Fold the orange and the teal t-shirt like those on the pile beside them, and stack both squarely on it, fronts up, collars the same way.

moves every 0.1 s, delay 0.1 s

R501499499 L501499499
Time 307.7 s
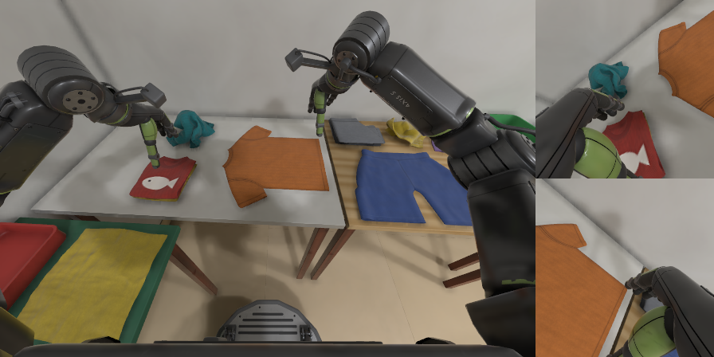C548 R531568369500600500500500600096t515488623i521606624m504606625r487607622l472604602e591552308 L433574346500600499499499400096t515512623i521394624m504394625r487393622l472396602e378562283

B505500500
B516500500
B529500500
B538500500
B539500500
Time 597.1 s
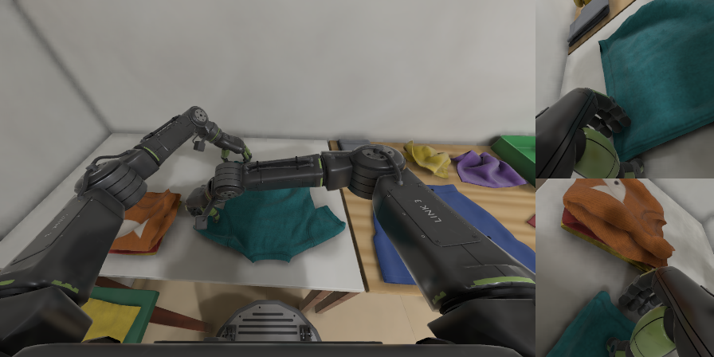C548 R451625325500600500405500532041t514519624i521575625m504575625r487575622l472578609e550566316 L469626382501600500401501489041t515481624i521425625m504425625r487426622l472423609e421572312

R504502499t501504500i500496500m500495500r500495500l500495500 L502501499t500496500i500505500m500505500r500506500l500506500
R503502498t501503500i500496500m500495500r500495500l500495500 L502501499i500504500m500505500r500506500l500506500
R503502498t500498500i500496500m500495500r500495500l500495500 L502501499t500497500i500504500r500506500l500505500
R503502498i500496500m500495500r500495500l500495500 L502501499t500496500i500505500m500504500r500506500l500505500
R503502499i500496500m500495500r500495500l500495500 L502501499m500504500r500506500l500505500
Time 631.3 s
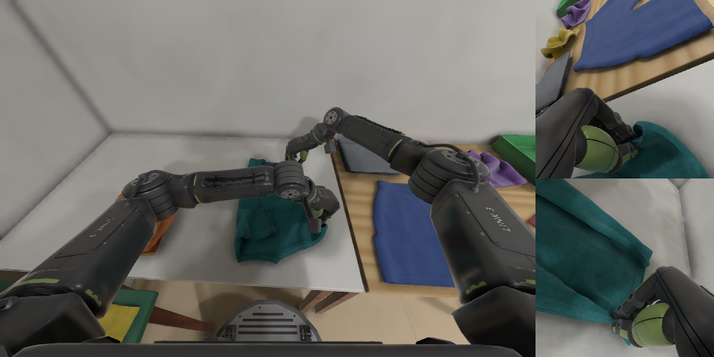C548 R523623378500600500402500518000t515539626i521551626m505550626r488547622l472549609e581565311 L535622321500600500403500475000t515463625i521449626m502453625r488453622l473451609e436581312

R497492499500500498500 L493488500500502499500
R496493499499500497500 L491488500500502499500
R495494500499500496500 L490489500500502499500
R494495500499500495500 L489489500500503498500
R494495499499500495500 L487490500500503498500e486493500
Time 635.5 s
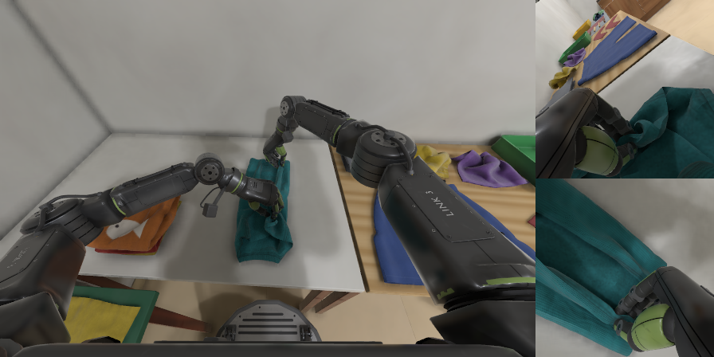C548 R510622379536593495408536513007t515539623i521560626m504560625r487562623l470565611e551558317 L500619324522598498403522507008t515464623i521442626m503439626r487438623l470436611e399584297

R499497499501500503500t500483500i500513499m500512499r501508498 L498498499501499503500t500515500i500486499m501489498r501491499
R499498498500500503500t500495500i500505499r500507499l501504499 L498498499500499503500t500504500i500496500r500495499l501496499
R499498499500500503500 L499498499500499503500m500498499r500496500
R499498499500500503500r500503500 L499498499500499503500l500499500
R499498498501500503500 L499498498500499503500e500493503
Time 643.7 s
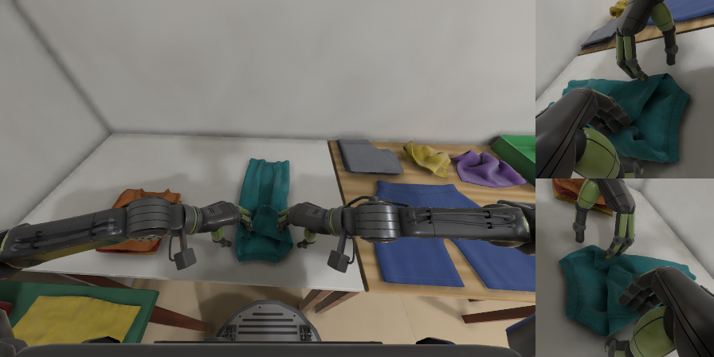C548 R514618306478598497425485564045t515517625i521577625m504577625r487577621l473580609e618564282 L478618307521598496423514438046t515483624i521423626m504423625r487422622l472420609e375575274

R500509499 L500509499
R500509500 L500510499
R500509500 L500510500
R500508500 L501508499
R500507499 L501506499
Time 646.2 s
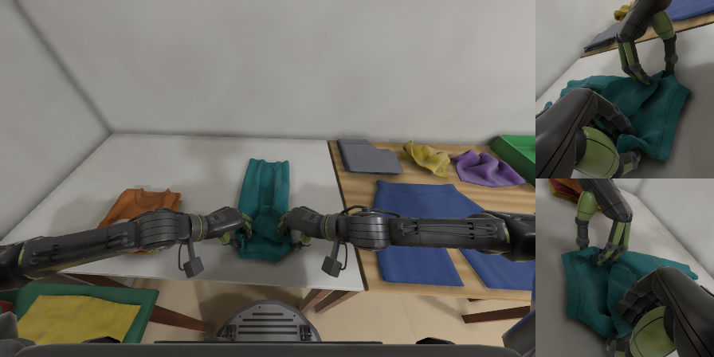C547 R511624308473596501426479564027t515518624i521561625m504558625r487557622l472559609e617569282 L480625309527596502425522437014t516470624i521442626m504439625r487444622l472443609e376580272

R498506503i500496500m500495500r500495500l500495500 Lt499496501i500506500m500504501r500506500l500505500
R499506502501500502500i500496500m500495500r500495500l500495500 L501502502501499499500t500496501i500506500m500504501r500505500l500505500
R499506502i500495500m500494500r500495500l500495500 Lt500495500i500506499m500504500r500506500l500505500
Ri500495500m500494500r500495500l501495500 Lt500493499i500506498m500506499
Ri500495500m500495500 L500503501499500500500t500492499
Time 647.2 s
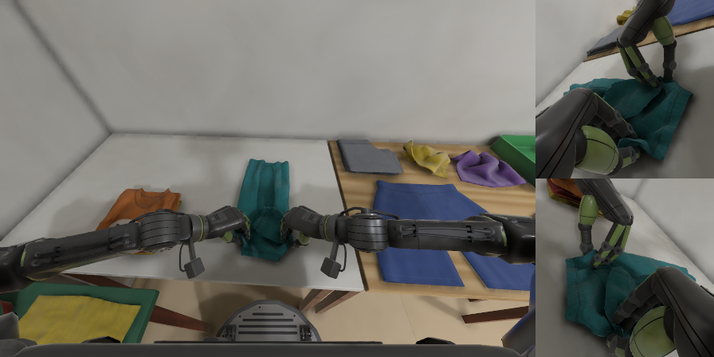C548 R510624309471596503426476563010t516523624i521548625m504547625r487547622l473549609e617570281 L481624310529596504426525438002t515467625i522450625m503449627r487452622l472451609e376581271

Rt503535486i498483491m501490495 Lt505460481i498518491m501510494r501505498
Rt503533486i499481491 Lt505460480i498520490m501511494
Rm502492496 Lr501503498
Lr501503499
Rt503534485i498481490m500491495
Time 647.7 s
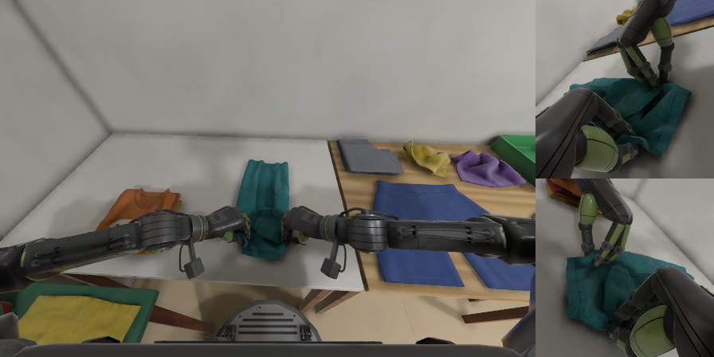C548 R510624309471596504427475563001t516530623i521547624m504546624r487546622l473549609e617571281 L481625310529596503426525438000t515462625i520448626m504448625r488455620l472451609e376581271

Rt503535485 Lr500502499
hold
hold
R501502500 L499500500
R501500500 L499499500
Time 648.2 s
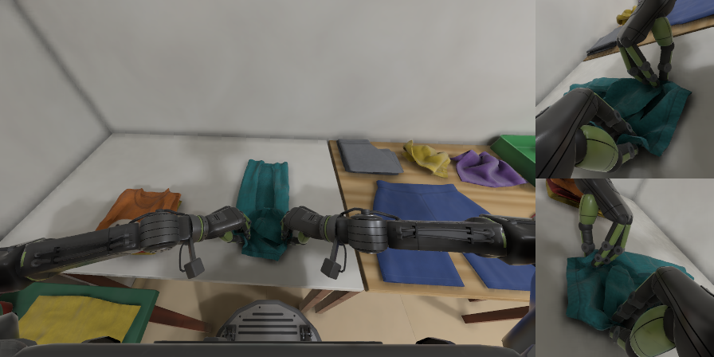C548 R510624309471596504427475563001t516531623i521548625m505546624r487547622l473549609e617571281 L481625310529596503426525438000t515462625i521448626m504448625r488455620l472451609e376581271

R500498500 L499498500
R500497500 L499496500
R500493500 L500492500
R500489501t502528489i498484492m500492495 L500489500
R500487501499500499500t501520494i499488495m500494497 L500487502500500501500
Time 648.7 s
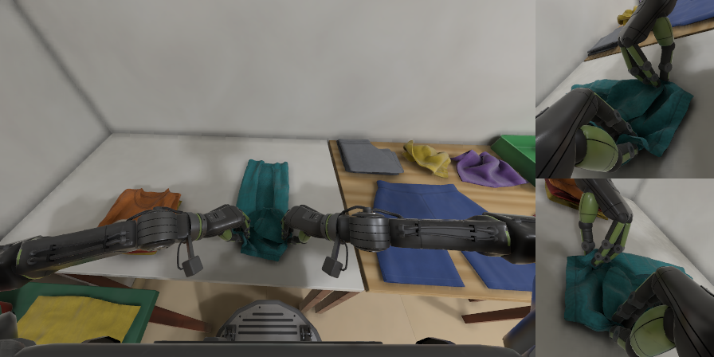C548 R511622309471596503427476564001t516531624i521547625m505547625r487547622l473549609e617570280 L481622309529596503426524437000t515462625i521448626m504448626r488456620l472451609e376580271

R500486501t500516496i499490496m501495498 L500487503499500501500
R499486503t500517495 L501486503499500501500e501492508
R500486504500501499500i497491496 L501486503e501491508
R500486505499501499500 L501485505
R500485506499501500500 L500485506499499501500
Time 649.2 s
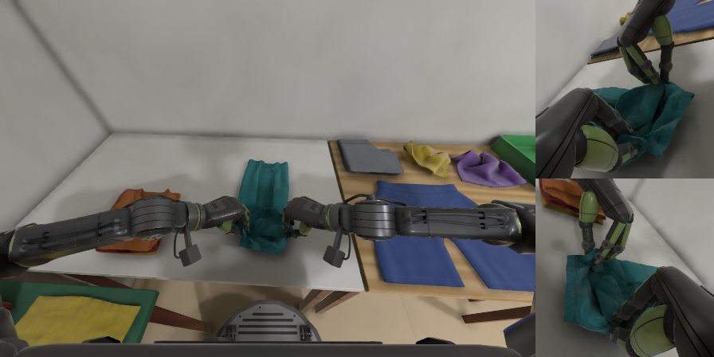C548 R511615311473596502427478564002t516531624i522546624m505548626r487547622l473549609e617565282 L481615311528596502426523437000t515462625i521448626m504448626r488456620l472452609e376576274

R500484508500501499500 L500484508499498501500
R500484509500502499500 L501484509
R500485510 L500485510499498501500
R500486511499501499500e498485506 L500485512
R501486512499502499500 L501486513500499501500
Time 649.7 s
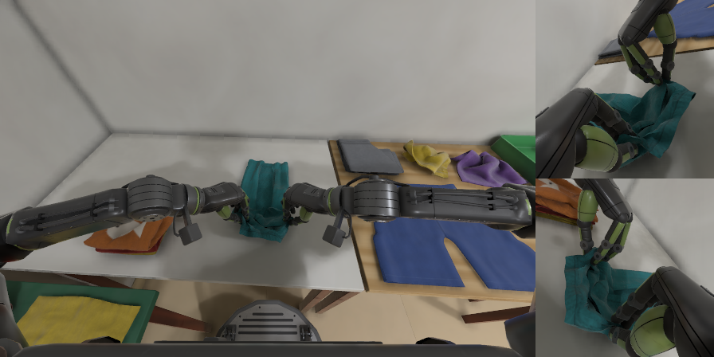C548 R511607316474597502428479566002t516530624i522546624m505548626r487547622l473549609e616560285 L481607317526597501427520434000t515462625i521448626m504447626r488456620l472452609e377573279

R501487513499502499500 L501488513500498501500
R500488514 L501488514499498501500
R500489516499501499500 L500488516499499501500
R501489518499502499500 L500489518499499501500
R501489519 L501490519499499501500
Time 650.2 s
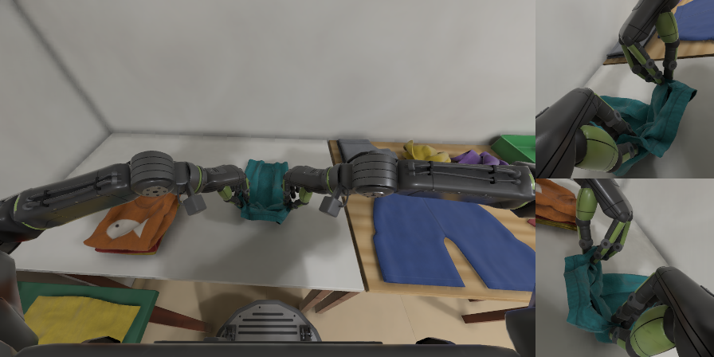C548 R511601324476597500430482569002t516530624i522546624m505548626r487547622l473549609e614553288 L481601325524597500429518432000t515462625i521448626m504447626r488456620l472452609e380570284

R500491519499501499500 L501491520499499501500
R500493518499501499500 L501492518500498501500
R500495511500501499500 L500495511500499501500
hold
hold
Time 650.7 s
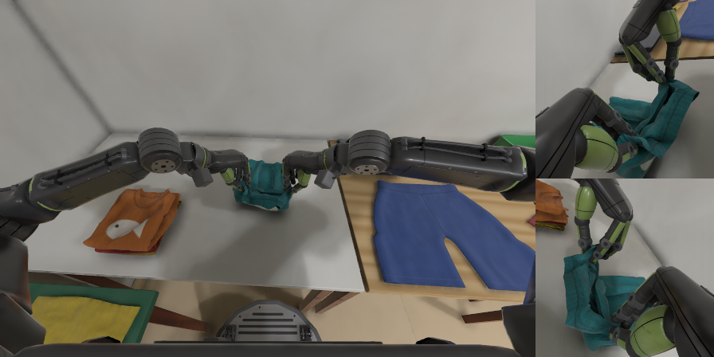C548 R511597333478598499431485570002t516530624i522546624m505548626r487547622l473549609e612550291 L481597334522597499430515431000t515462625i521448626m504447626r488456620l472452609e384568289

hold
hold
hold
R501500499 L500500499
hold
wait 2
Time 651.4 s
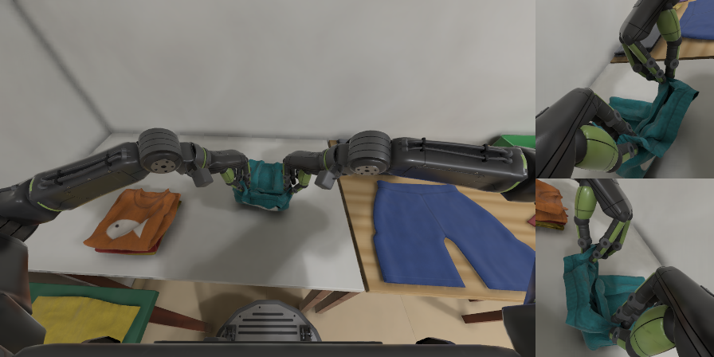C548 R512597333478597500431484571002t516530624i522546624m505548626r487547622l473549609e612550291 L482597334522597499430516431000t515462625i521448626m504447626r488456620l472452609e384568290

R500499504 L500499504500499500500
R500499509499501499500 L500499510500499501500
R500500513 L500499513499499501500
R500500514 L501500514499499501500
R500500515499501499500 L501500515
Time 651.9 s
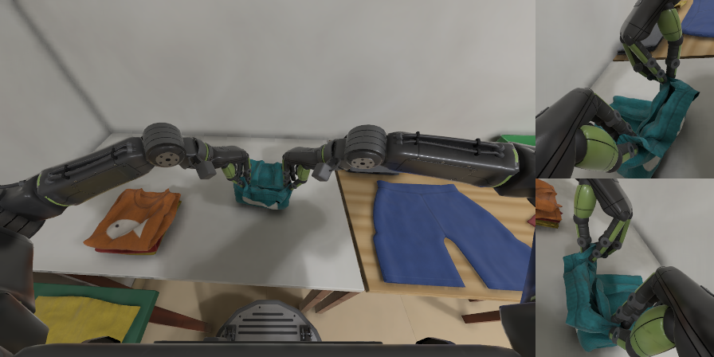C548 R512598337479598499431486571002t516530624i522546624m505548626r487547622l473549609e611550292 L482598338522598498430514430000t515462625i521448626m504447626r488456620l472452609e385568291

R500500515e493497507 L501500516499499501500
R500500516500501499500e493496507 L501500517499498501500e505498506
R500501517500502499500 L500501517e509498509
R501501518499502499500 L500502517499499501500
R501501517499501499500 L501501518499498502500
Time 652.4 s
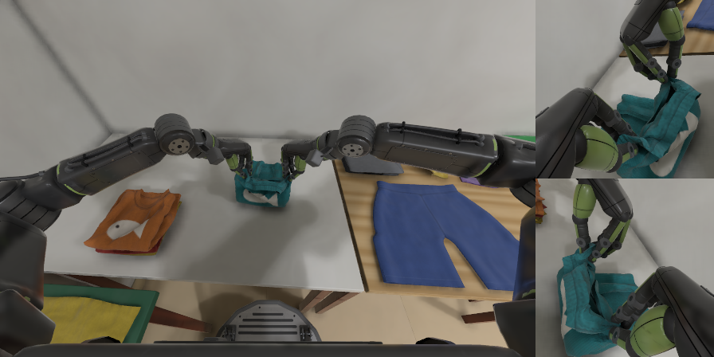C548 R512599346480598498433488573002t516530624i522546624m505548626r487547622l473549609e607549296 L482599348520598497432512428000t515462625i521448626m504447626r488456620l472452609e389568295

R500501518499501499500 L501501518
R500503518499502499500 L501503518499499501500
R500505518499502499500 L501505519499498501500
R500508517499502499500e488500509 L501507518499498501500
R501510516499502498500 L500510517499498501500
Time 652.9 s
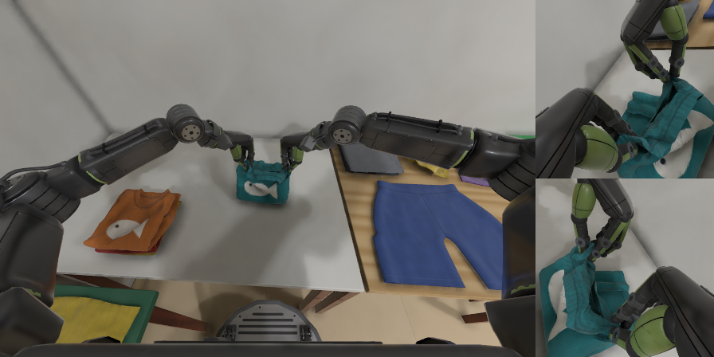C548 R512601357482598495435492575002t516530624i522546624m505548626r487547622l473549609e602550300 L482601358518598495434508426000t515462625i521448626m504447626r488456619l472452609e395568300

R501511515499502498500 L500511516499498502500
R500512514 L501511515
R500512513499501499500 L501511513499499501500
R500511511499501499500 L500512511499499501500
R500511509499500498500 L500512510499500502500
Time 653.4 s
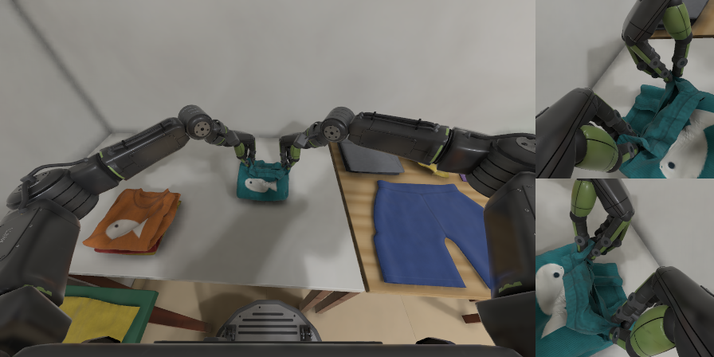C548 R512608365485599493437495577002t516530624i522546624m505548626r487547622l473549609e597552304 L483608367515599493435505424000t515462625i521448626m504447626r488457619l472452609e401570304

R501511508498500498500 L500511509499500502500
R501511507 L501511507498500501500
R500511506499500499500 L500511506498500501500
R500509505499499499500 L500509504
R500504502 L500504502500500501500e504498502
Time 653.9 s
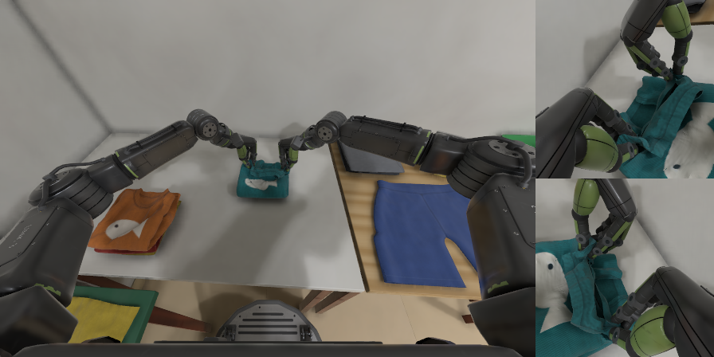C548 R512614370487599490436499577002t516530624i522546624m505548626r487547622l473549609e592556306 L483614372513599490435500424000t515462625i521448626m504447626r488457619l472452609e406572306

hold
L500498499
hold
R500499499
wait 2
L500498499
hold
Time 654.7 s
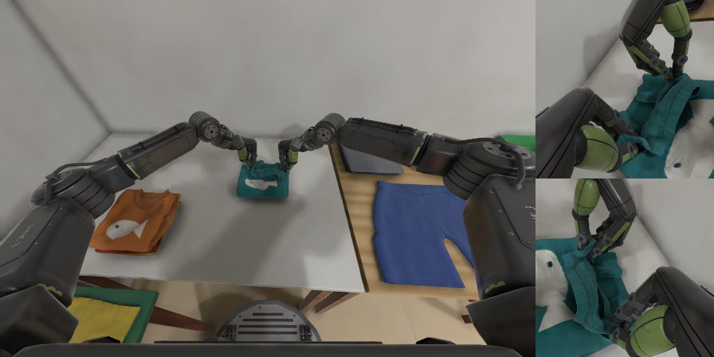C548 R512616370487599490436500577002t516530624i522546624m505548626r487547622l473549609e591557307 L483616372512599490435500424000t515462625i521448626m504447626r488457619l472452609e406572306

L500498499
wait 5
R500499501499501500500 L500499501499500500500
R500500504498502500500 L500500503498499499500
R501501506498502501500 L501501505498497499500
R501501506498503501500 L501501506498497499500
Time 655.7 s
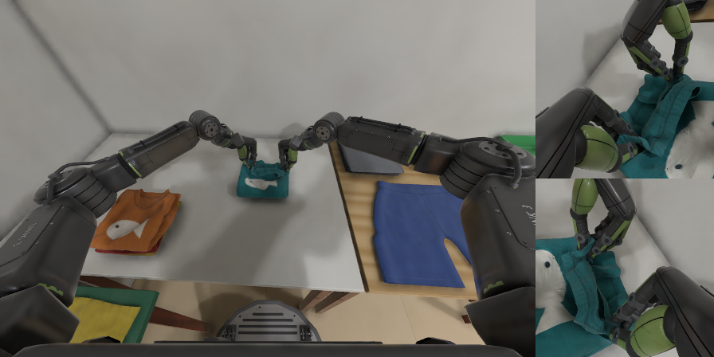C548 R512616371487598488437501578002t516530624i522546624m505548626r487547622l473549609e590557307 L483616373513598488436499423000t515462625i521448626m504447626r488457619l472452609e407572307

R501501507498503501500 L501501506498497499500
R500501506498503501500 L500501506498497499500
R500501505 L500501505498498499500
R501500504499502501500 L500500504499498499500
R501500502
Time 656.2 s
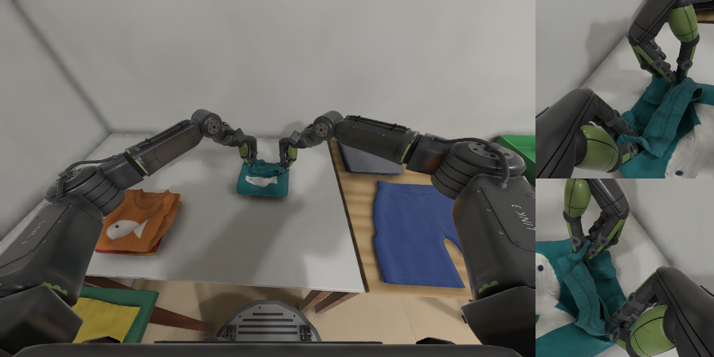C548 R513617375484598485441503581002t516530624i522546624m505548626r487547622l473549609e588558308 L483617377516598485440497420000t515462625i521448626m504447626r488457619l472452609e410572308

hold
hold
L500499499
hold
hold
R500498499
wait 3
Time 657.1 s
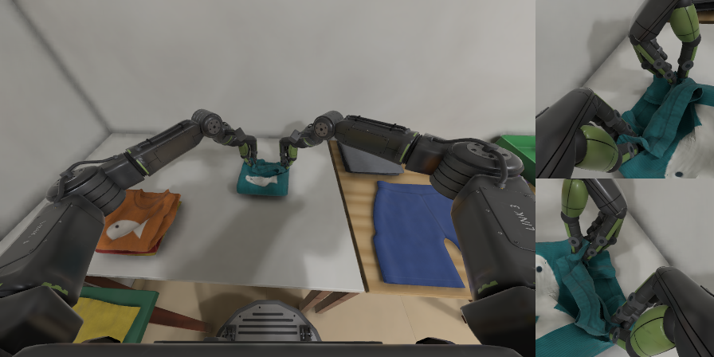C548 R513617376484598485442503581002t516530624i522546624m505548626r487547622l473549609e587559309 L483617377516598485441497420000t515462625i521448626m504447626r488457619l472452609e411573308

R500498500500501501500 L500499500500499499500t505463480
R500498500501503502500t501513496i499498499m499500498r500505500l499504500 L501499502500497498500t504472486i499514493m500506496r499495501l499496501
R500499501501504503500t500504498i500511502m499512500r499513501l498511501 L501499503501497497500t501492495i500499498m500495498r499486502l499488501
R500499502501503503500t499497500i500519502m499517500r499517501l499518500 L501498503502497497500t500509499i500489499m500489499r499482502l499480501
R500498503501503503500t500495500i500521501m500514500r500518501l500514500 L500498503501496497500t500513500i501484500m500487499r499481502l501485500
R500498503501503503500i499516499m500511499r501510499 L500498503501497497500t500516502i501485500m500487501r500488500l501492499
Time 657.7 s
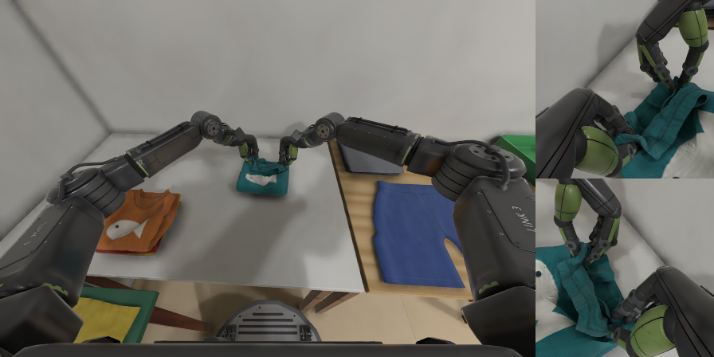C548 R513617377479597487446499584013t515531624i521557627m504560626r487560622l471562610e588559308 L484617379521597487445501417007t515463623i521442625m504440624r487442621l471437610e410574308

R500499501501503503500i500508499l501506500 L501499503501497497500t500509501i500493500m500494501r500493500l501496499
R501499500502503503500i500502500m500503500 L501499502501496497500t500502501i500499500m500499501l501497499
R501499500502504503500 L500498501501497497500t500499500i500502500
R501499500501504503500 L499498501502497497500
R499499503501502503500 L500499503502497497500
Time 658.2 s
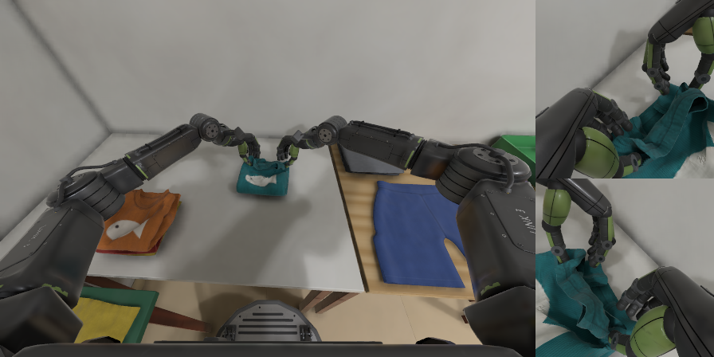C548 R513617378472596491452494588027t515526624i521568626m504568625r488567621l472570610e590560307 L484617381528596490450505413027t515474625i521432625m504432626r487433622l473430609e410575307

R498498506502501502500 L502499506502498498500
R497498508503502501500 L503499508503498498500
R497499509503502501500e494499503 L502498508503498498500
R497499509503502502500 L501499509503498498500
R497498511504502502500 L501498510504498498500
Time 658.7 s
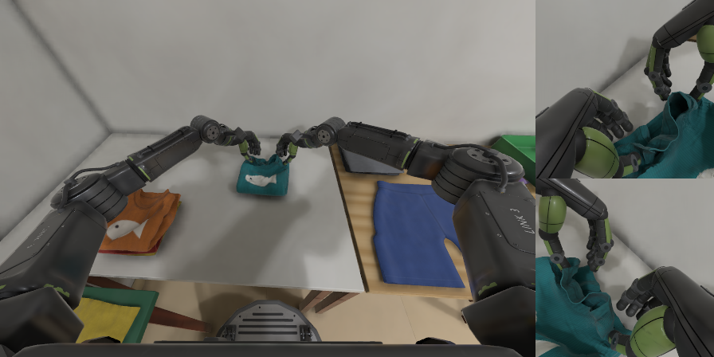C548 R511617383469595496455489589027t515526624i521568626m504568625r488567621l472570610e589561307 L485617385532595496454511412026t515474624i521432625m504433626r487432622l473430609e410576307

R498499512503502502500 L501499511
R498499513502501501500 L501500512502499499500
R498500514502501501500 L501500513503499499500
R498501514502501501500 L500500513503499499500
R499500514502501501500 L500498513
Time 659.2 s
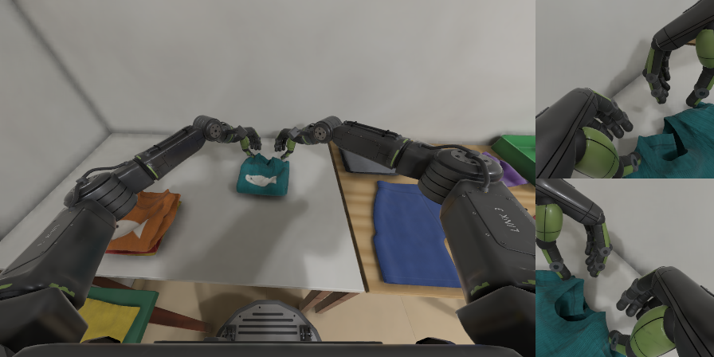C548 R510617391466594501458484589027t515526624i521568626m504568625r488567621l472570610e585563309 L486617393534594501457517412026t515474624i521432625m504433626r487432622l473430609e415577308

R499498514502500501500 L500496513501500499500
R501495513 L499494512
R502493512 L498492510
R502490508500500499500 L498490506500501501500
R502489503500499499500 L498489502500502502500
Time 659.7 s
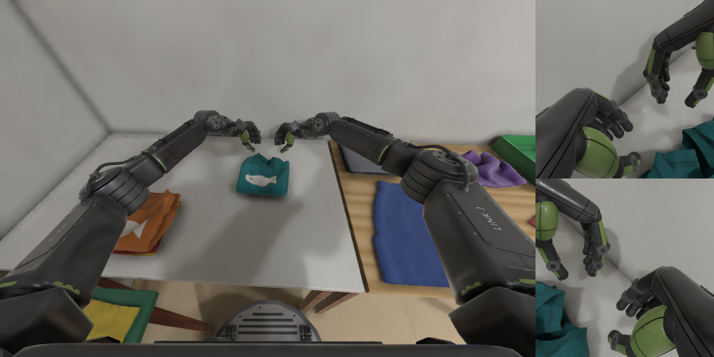C548 R510615399465594503458482589027t515526624i521568626m504568625r488568621l472570610e578566311 L485615400535594502457518412026t515474624i521432625m504433626r487432622l473430609e421576311

R502487501500498499500 L498488500499502502500
R503487500499497498500 L498487500499502501500
R503486500 L498486500499502501500
R503486500499498499500 L497487499499502501500
R503486499499498499500 L498487499499502501500
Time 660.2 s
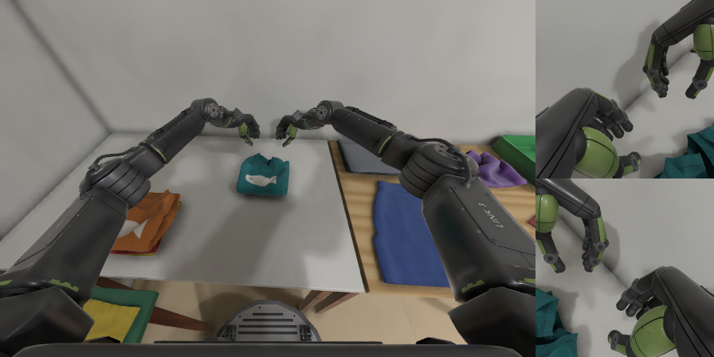C548 R512609400467595501455484588027t515526624i521568626m504568625r488568621l472570610e577563312 L484609401532595499453516413026t515474624i521432625m504433626r487432622l473430609e423572312

R502488498499498499500 L498488499e502490503
R502492499
R501496499 L499497499500500501500
hold
hold
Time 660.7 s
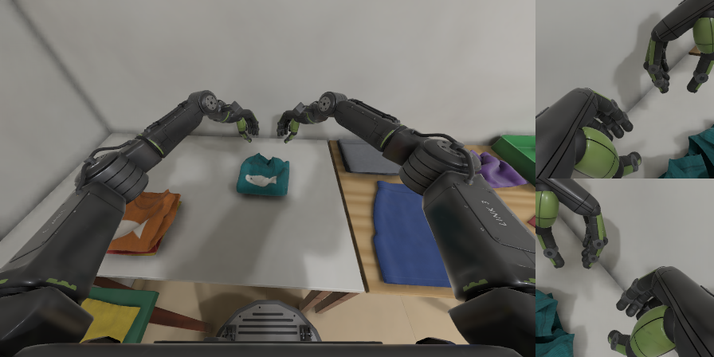C548 R513605400469595498452486587027t515526624i521568626m504568625r488568621l472570610e576561313 L483605401531595498451514414026t515474624i521432625m504433626r487432622l473430609e423568313

hold
hold
L500499498
hold
L500499498
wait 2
R503499494501497499500t500494500i500506500m500506500r500507500l500506500 L497498494501503500500t500506500i500494500m500494500r500494500l500494500
R506499490502494498500t500482500i500518500m500516500r500513501l500518500 L494498490502507501500t500518500i500482500m500482500r501487501l500482500
R508498487502493498500m500516500r500513501l500516500 L492499488502508502500m500485500r501487501l500485501
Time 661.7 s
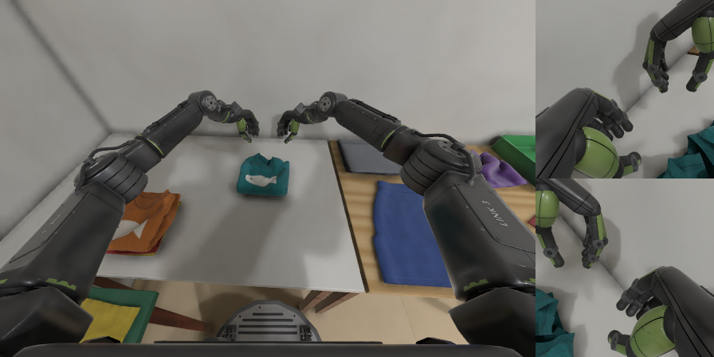C548 R513605399469595498451485586028t515525624i521568626m504569625r488569621l472571610e577561312 L483605400531595498450515415028t515475624i521432625m504432626r487431622l473429609e422569313

R507498486502492498500m500512500r500513500e510497498 L492499488502509502500m500488500r500487500
R508499486502491497500l500503499e510498496 L491498487502510503500l500497500
R508498486502490497500 L492498486502511503500
R507499485502489497500 L493499487503511502500
R506499485502489497500 L493500487503512502500
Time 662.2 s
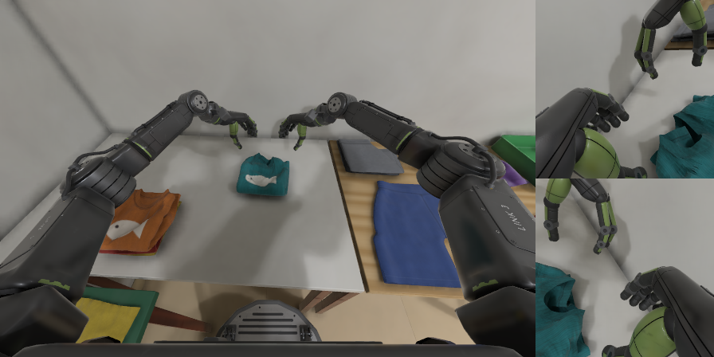C548 R518605392474597498437485576062t515508624i521585626m504585626r488586622l472588609e584561310 L478605393526597497434515426062t515492624i521415625m504415626r487414622l472413610e416570311

R505499486503489497500 L494499487502513503500
R504499486503488497500 L495498488502513503500
R502499486502487497500 L497498488503513503500
R501499487503487497500 L498499489503513503500
R500499487503488498500 L500499490503513502500
